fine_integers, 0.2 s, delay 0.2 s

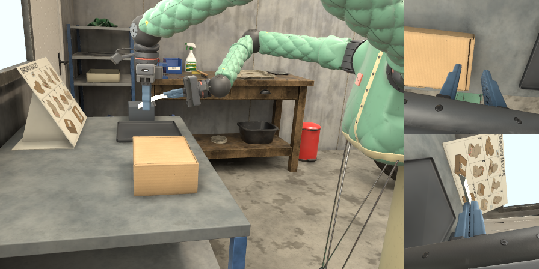R 834 -122 1014, 96 23 -17, 17 4 98, 0. L 851 188 1038, 0 0 -100, 10 -99 0, 34. Base. Camera 660 1194 1248, 2 -96 -28, -100 -4 4
83405,-12222,101391,12024,15225,12811,25,85149,18782,103792,31335,1627,29,3412,0,0,0

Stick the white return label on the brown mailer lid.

81418,-2023,101356,12014,15220,12815,20,83998,27450,103759,31279,3047,61,3412,0,0,0
